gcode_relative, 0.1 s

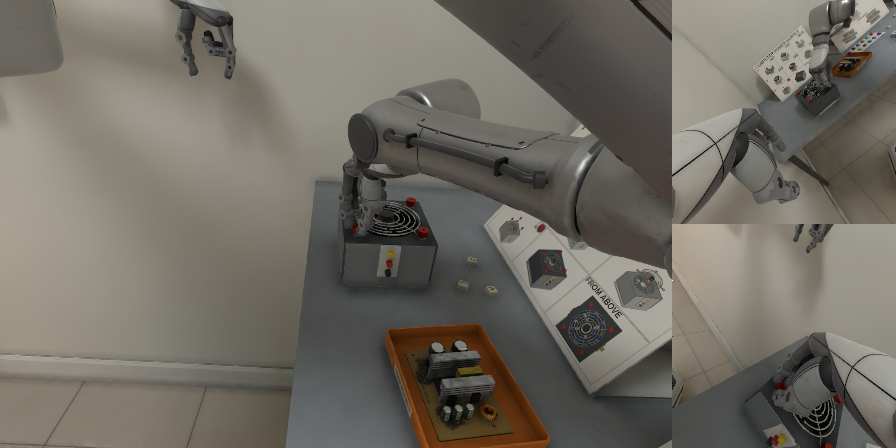R 474 -129 109, 0 4 -100, 44 90 4, 10, tips 16 37 134, 26 62 135, 7 64 135, -12 47 60. L 497 255 272, 0 0 -100, -56 83 0, 31, tips 13 -18 134, 16 -84 136, 7 -47 80, -11 -43 71. Base. Camera -1 -447 438, 69 52 -50, 63 -77 7

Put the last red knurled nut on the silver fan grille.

T1 G91 G1 X-0.2 Y-0.4 Z0.1 A-0.2 B-0.1 C-10.1 S0.0
T2 G91 G1 X0.0 Y0.0 Z0.0 A0.0 B0.0 C0.0 S31.4
